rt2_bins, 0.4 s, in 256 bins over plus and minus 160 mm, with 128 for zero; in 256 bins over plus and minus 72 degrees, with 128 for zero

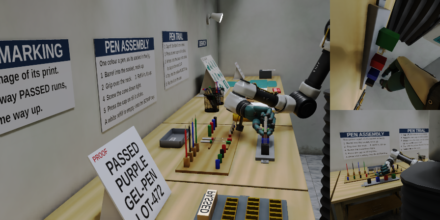R 436 -76 64, 46 84 -30, -88 48 0, 0, tips 15 36 124, 16 56 126, 6 45 63, -10 43 56, -22 42 50. Base. Camera 1095 922 394, -28 -94 -20, -95 30 -5

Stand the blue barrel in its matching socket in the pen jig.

0 128 128 127 128 128 128 255 127 122 130 127 133 130 128 128 128 128 128 128 128 128 128 128 128 128
